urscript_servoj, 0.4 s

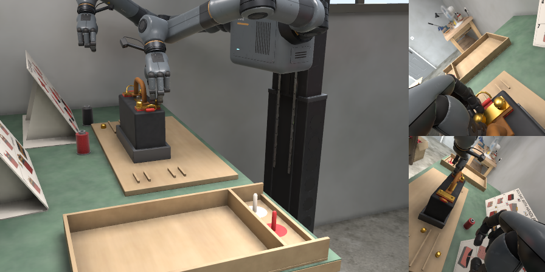R joints 31 70 -2 94 100 -91 -38, 560 -384 284, 0 0 -100, 50 87 0, 9, tips 17 29 107, 25 64 109, 6 44 75, -13 40 67. L joints 99 36 -94 102 84 -103 153, 556 40 196, 1 -1 -100, -34 -94 0, 13, tips 17 -32 124, 25 -62 125, 6 -62 125, -13 -40 66. Torso joints 698. Base. Camera 1215 1166 519, -57 -76 -32, -80 60 1
servoj([0.5448, 1.2271, -0.0337, 1.6412, 1.7519, -1.5870, -0.6663]) # right
rq_move(232) # right
set_thumb([0.017, 0.029, 0.107]) # right
set_index([0.025, 0.064, 0.109]) # right
set_middle([0.006, 0.044, 0.075]) # right
set_ring([-0.013, 0.040, 0.067]) # right
servoj([1.7309, 0.6223, -1.6401, 1.7747, 1.4590, -1.7970, 2.6782]) # left
rq_move(219) # left
set_thumb([0.017, -0.032, 0.124]) # left
set_index([0.025, -0.062, 0.125]) # left
set_middle([0.006, -0.062, 0.125]) # left
set_ring([-0.013, -0.040, 0.066]) # left
set_torso([0.698])
set_base([0.000, 0.000, 0.0000])

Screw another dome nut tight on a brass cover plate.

servoj([0.5425, 1.2274, -0.0328, 1.6470, 1.7518, -1.5853, -0.6627]) # right
set_thumb([0.017, 0.028, 0.108]) # right
servoj([1.7473, 0.7543, -1.7032, 1.9716, 1.2447, -1.6110, 2.3855]) # left
rq_move(255) # left
set_thumb([0.019, -0.053, 0.115]) # left
set_index([0.024, -0.051, 0.120]) # left
set_middle([0.006, -0.053, 0.120]) # left
set_ring([-0.013, -0.040, 0.063]) # left
set_base([0.000, 0.000, 0.0001])
